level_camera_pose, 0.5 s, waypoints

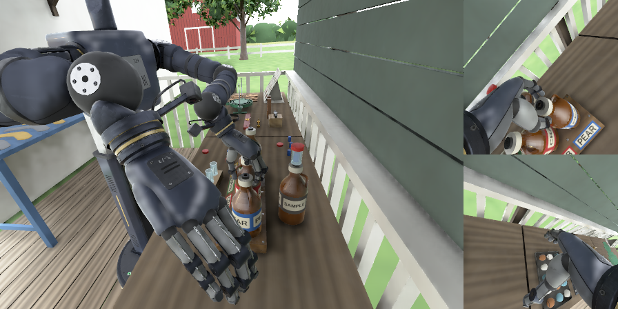R -52 236 191, 0 100 0, 76 0 -65, 96, tips 15 -26 115, 21 120 115, 4 120 116, -13 121 113, -28 116 93. L 17 350 498, 0 100 -1, -92 0 40, 49, tips 15 -15 124, 24 -78 125, 6 -79 125, -10 -40 66, -21 -39 60. Base. Camera 583, -3 48 88, 100 6 0
R487559298500600500576500435096t500500500i500500500m500500500r500500500l500500500 L504587375500600499408500540049t500500500i500500500m500500500r500500500l500500500 B500500500

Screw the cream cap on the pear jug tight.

Rl500501499 L504588375500600500406500534045t500496500i500504500m500504500
